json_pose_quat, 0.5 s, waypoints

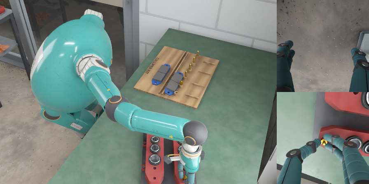R 400 -734 920, -1 0 -100, -7 100 0, 6, tips 0 -13 146, 12 10 148, -12 11 147. L 85 354 217, 0 0 -100, 0 -100 0, 126, tips 0 75 145, 12 -74 147, -12 -74 147. Base. Camera 191 -1252 1812, 7 73 -68, 100 -10 0
{"right": {"position": [0.400, -0.734, 0.920], "rotation": [0.003, 0.034, -0.999, 0.001], "gripper": 0.006, "thumb": [0.000, -0.013, 0.146], "index": [0.012, 0.010, 0.148], "middle": [-0.012, 0.011, 0.147]}, "left": {"position": [0.085, 0.354, 0.217], "rotation": [0.002, -1.000, 0.000, 0.001], "gripper": 0.126, "thumb": [0.000, 0.075, 0.145], "index": [0.012, -0.074, 0.147], "middle": [-0.012, -0.074, 0.147]}, "base": [0.000, 0.000, 0.000]}

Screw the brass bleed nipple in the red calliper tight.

{"right": {"position": [0.397, -0.733, 0.919], "rotation": [0.003, -0.510, -0.860, 0.002], "gripper": 0.000, "thumb": [0.000, 0.002, 0.140], "index": [0.012, 0.000, 0.142], "middle": [-0.012, 0.000, 0.143]}}
